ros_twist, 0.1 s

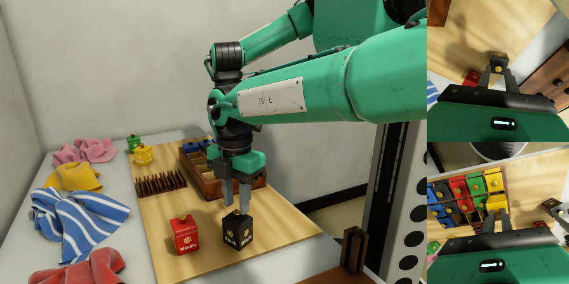R 444 46 931, 0 0 -100, -29 96 0, 15. L 462 269 864, 0 -1 -100, -66 76 0, 32. Base. Camera 527 753 1187, -5 -93 -35, -100 7 -6

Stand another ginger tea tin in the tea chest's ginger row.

right_twist: {linear: {x: 0.003, y: -0.002, z: -0.055}, angular: {x: 0.00, y: 0.00, z: 0.00}}
right_gripper: {position: 0.000}
left_twist: {linear: {x: 0.002, y: 0.009, z: -0.050}, angular: {x: 0.00, y: 0.00, z: 0.00}}
left_gripper: {position: 0.032}
cmd_vel: {linear: {x: 0.000, y: 0.000}, angular: {z: 0.00}}
